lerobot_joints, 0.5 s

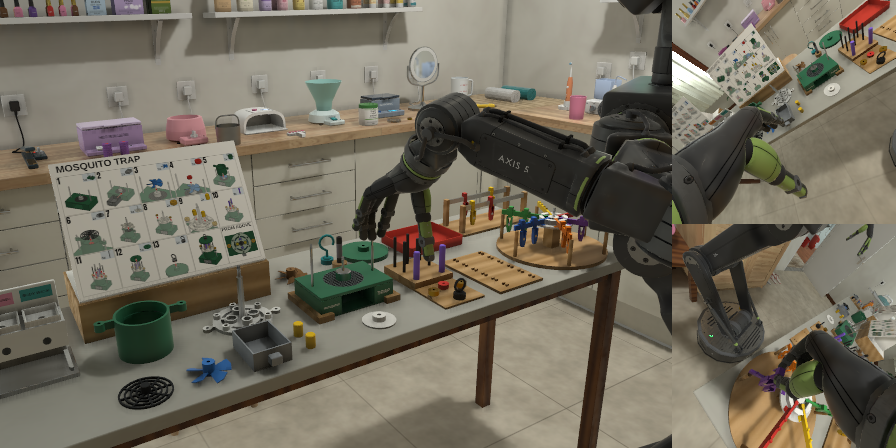R joints 106 114 -112 107 118 -90 -99, 203 -459 170, 1 -1 -100, -4 100 -1, 1, tips 15 36 124, 16 59 126, 7 45 63, -10 42 56, -22 42 51. L joints 94 117 -77 122 107 -69 -15, 287 452 312, 0 0 -100, -94 35 0, 96, tips 15 12 123, 21 -106 124, 4 -106 125, -13 -107 122, -28 -104 102. Torso joints 442. Base. Camera -143 1211 646, 55 -76 -33, -81 -58 -2
{"right_j1.pos": 106.4, "right_j2.pos": 114.3, "right_j3.pos": -112.3, "right_j4.pos": 107.5, "right_j5.pos": 117.8, "right_j6.pos": -90.2, "right_j7.pos": -98.8, "right_grip.pos": 1, "right_thumb_x.pos": 14.7, "right_thumb_y.pos": 36.4, "right_thumb_z.pos": 124.4, "right_index_x.pos": 16.1, "right_index_y.pos": 59.1, "right_index_z.pos": 125.6, "right_middle_x.pos": 6.6, "right_middle_y.pos": 45.1, "right_middle_z.pos": 63.0, "right_ring_x.pos": -9.7, "right_ring_y.pos": 42.1, "right_ring_z.pos": 56.2, "right_little_x.pos": -21.9, "right_little_y.pos": 41.5, "right_little_z.pos": 50.6, "left_j1.pos": 94.2, "left_j2.pos": 117.0, "left_j3.pos": -77.1, "left_j4.pos": 122.0, "left_j5.pos": 106.9, "left_j6.pos": -69.3, "left_j7.pos": -14.9, "left_grip.pos": 100, "left_thumb_x.pos": 15.1, "left_thumb_y.pos": 12.0, "left_thumb_z.pos": 123.1, "left_index_x.pos": 21.1, "left_index_y.pos": -105.7, "left_index_z.pos": 124.2, "left_middle_x.pos": 4.0, "left_middle_y.pos": -106.2, "left_middle_z.pos": 125.3, "left_ring_x.pos": -12.5, "left_ring_y.pos": -106.9, "left_ring_z.pos": 121.5, "left_little_x.pos": -28.1, "left_little_y.pos": -104.4, "left_little_z.pos": 102.2, "t1.pos": 442.3, "forward.pos": 0.0, "left.pos": 0.0, "turn_left.pos": 0.0}

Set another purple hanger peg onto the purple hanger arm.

{"right_j1.pos": 104.3, "right_j2.pos": 112.3, "right_j3.pos": -120.7, "right_j4.pos": 105.1, "right_j5.pos": 116.5, "right_j6.pos": -82.8, "right_j7.pos": -105.8, "right_grip.pos": 0, "right_thumb_x.pos": 15.9, "right_thumb_y.pos": 48.1, "right_thumb_z.pos": 120.5, "right_index_x.pos": 17.7, "right_index_y.pos": 48.2, "right_index_z.pos": 121.7, "right_middle_x.pos": 6.6, "right_middle_y.pos": 45.2, "right_middle_z.pos": 63.0, "right_ring_x.pos": -10.7, "right_ring_y.pos": 43.1, "right_ring_z.pos": 55.2, "right_little_x.pos": -21.2, "right_little_y.pos": 40.8, "right_little_z.pos": 51.1, "left_j1.pos": 94.2, "left_j2.pos": 117.1, "left_j3.pos": -77.0, "left_j4.pos": 122.0, "left_j5.pos": 106.9, "left_j6.pos": -69.4, "left_j7.pos": -14.9, "left_grip.pos": 100, "left_thumb_x.pos": 15.1, "left_thumb_y.pos": 12.0, "left_thumb_z.pos": 123.1, "left_index_x.pos": 21.1, "left_index_y.pos": -105.7, "left_index_z.pos": 124.2, "left_middle_x.pos": 4.0, "left_middle_y.pos": -106.2, "left_middle_z.pos": 125.3, "left_ring_x.pos": -12.5, "left_ring_y.pos": -106.9, "left_ring_z.pos": 121.5, "left_little_x.pos": -28.1, "left_little_y.pos": -104.4, "left_little_z.pos": 102.2, "t1.pos": 442.2, "forward.pos": 0.0, "left.pos": -0.1, "turn_left.pos": 0.0}
